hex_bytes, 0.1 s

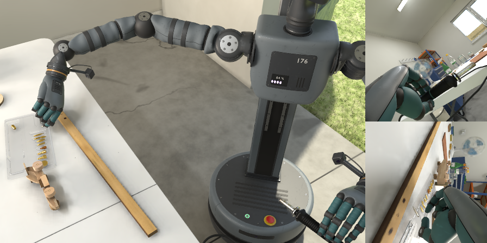R -418 739 822, -61 74 -27, 41 1 -91, 2, tips 17 34 106, 18 59 108, 7 43 70, -10 41 62, -22 40 56. L 302 702 432, -58 58 -58, 46 82 35, 15, tips 14 -30 124, 20 -61 125, 3 -60 125, -13 -59 121, -28 -57 109. Camera 771, 0 67 74, 100 0 0

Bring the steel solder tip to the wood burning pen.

7CE8047A1800800800F9380080080080080080080080080080180380D800800800800800800800800800FDE800800800800800800800800800800800800800800800
